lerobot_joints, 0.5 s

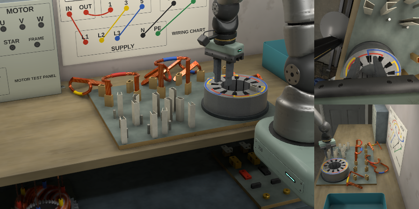R joints 79 14 -2 134 1 32 -107, 96 -346 934, 0 0 -100, 44 -90 0, 31. Torso joints 532. Base. Camera 739 982 1532, -28 -86 -42, -95 32 -2
{"j1.pos": 79.0, "j2.pos": 13.8, "j3.pos": -1.9, "j4.pos": 134.2, "j5.pos": 0.5, "j6.pos": 31.9, "j7.pos": -107.4, "grip.pos": 28, "t1.pos": 531.7, "forward.pos": 0.0, "left.pos": 0.0, "turn_left.pos": 0.0}

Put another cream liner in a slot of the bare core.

{"j1.pos": 64.4, "j2.pos": 19.2, "j3.pos": -0.2, "j4.pos": 126.5, "j5.pos": -0.2, "j6.pos": 34.4, "j7.pos": -85.4, "grip.pos": 28, "t1.pos": 531.7, "forward.pos": 0.0, "left.pos": 0.0, "turn_left.pos": 0.0}
